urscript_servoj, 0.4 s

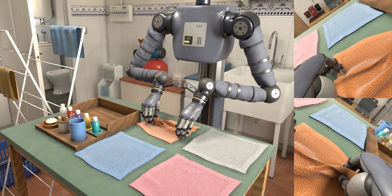R joints 13 34 -67 125 -11 -78 77, 353 -63 17, 4 14 -99, 100 -1 4, 0, tips 18 54 117, 20 68 125, 4 65 125, -12 59 120, -28 64 109. L joints -11 26 -35 127 -7 -69 47, 360 108 18, 2 -14 -99, -100 1 -2, 67, tips 15 -7 126, 20 -82 127, 4 -95 126, -13 -94 122, -27 -95 107. Torso joints 810. Base. Camera 1237 634 507, -73 -61 -32, -64 77 -1
servoj([0.2188, 0.6021, -1.1665, 2.1796, -0.1849, -1.3639, 1.3436]) # right
rq_move(255) # right
set_thumb([0.018, 0.054, 0.117]) # right
set_index([0.020, 0.068, 0.125]) # right
set_middle([0.004, 0.065, 0.125]) # right
set_ring([-0.012, 0.059, 0.120]) # right
set_little([-0.028, 0.064, 0.109]) # right
servoj([-0.1998, 0.4473, -0.6022, 2.2134, -0.1211, -1.2038, 0.8164]) # left
rq_move(78) # left
set_thumb([0.015, -0.007, 0.126]) # left
set_index([0.020, -0.082, 0.127]) # left
set_middle([0.004, -0.095, 0.126]) # left
set_ring([-0.013, -0.094, 0.122]) # left
set_little([-0.027, -0.095, 0.107]) # left
set_torso([0.810])
set_base([0.000, 0.000, 0.0000])

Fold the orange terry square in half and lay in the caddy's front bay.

servoj([0.2182, 0.6016, -1.1659, 2.1745, -0.1761, -1.3639, 1.3439]) # right
set_thumb([0.020, 0.068, 0.109]) # right
set_index([0.020, 0.050, 0.119]) # right
set_middle([0.005, 0.054, 0.121]) # right
set_ring([-0.012, 0.058, 0.120]) # right
servoj([-0.1977, 0.4420, -0.6047, 2.1973, -0.1307, -1.1910, 0.8185]) # left
rq_move(159) # left
set_thumb([0.016, -0.026, 0.123]) # left
set_index([0.020, -0.076, 0.125]) # left
set_middle([0.004, -0.083, 0.125]) # left
set_ring([-0.013, -0.081, 0.122]) # left
set_little([-0.027, -0.083, 0.109]) # left
set_base([0.000, 0.000, -0.0001])
